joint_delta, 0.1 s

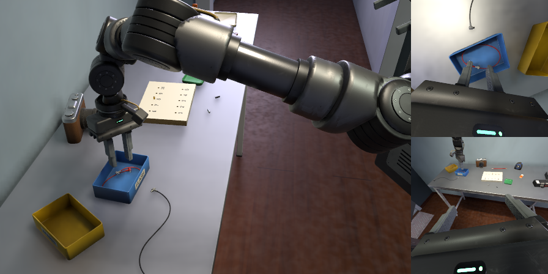R joints 77 46 -39 141 -62 1 -73, 423 -83 308, 27 87 -42, 96 -24 13, 110. L joints -53 125 20 79 -65 28 121, 450 622 70, -14 2 -99, -27 96 6, 31. Torso joints 625. Camera -326 758 729, 72 -33 -62, -41 -91 0

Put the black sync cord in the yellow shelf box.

R501500500500500500501500 L515515478532504477432500
